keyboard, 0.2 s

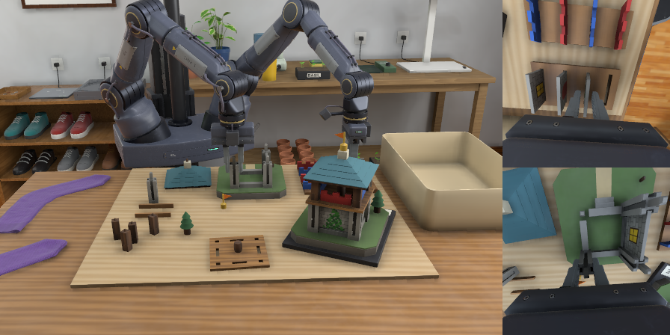R -55 499 1199, 1 100 -1, 100 -1 2, 23. L 284 528 1307, 0 100 0, -2 0 100, 21. Base. Camera 588, -1 38 92, 100 2 0

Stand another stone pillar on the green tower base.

R> r4 x23
